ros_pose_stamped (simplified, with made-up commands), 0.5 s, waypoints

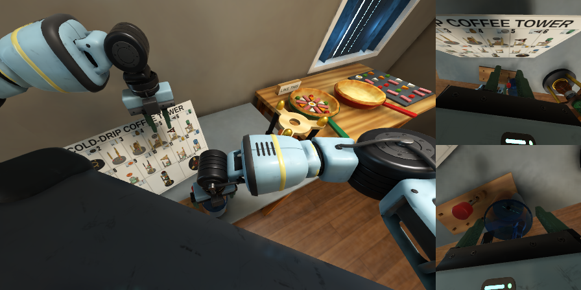R 309 93 852, 0 0 -100, 60 -80 0, 110. L 404 300 1043, 0 0 -100, 67 -74 0, 32. Base. Head 20 52. Camera 160 26 1356, 58 21 -78, 34 -94 0
right_pose: {position: {x: 0.3087, y: 0.0932, z: 0.8522}, orientation: {x: -0.950, y: -0.313, z: 0.000, w: 0.002}}
right_gripper: {position: 0.1100}
left_pose: {position: {x: 0.4040, y: 0.2996, z: 1.0425}, orientation: {x: -0.934, y: -0.359, z: 0.002, w: 0.000}}
left_gripper: {position: 0.0324}
base: {forward: 0.0000, left: 0.0000, turn_left: 0.000}
head: {pan: 0.352, tilt: 0.901}

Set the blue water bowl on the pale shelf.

right_gripper: {position: 0.0850}
left_pose: {position: {x: 0.4040, y: 0.2996, z: 1.0424}, orientation: {x: -0.934, y: -0.359, z: 0.002, w: 0.000}}
base: {forward: 0.0001, left: -0.0002, turn_left: 0.000}
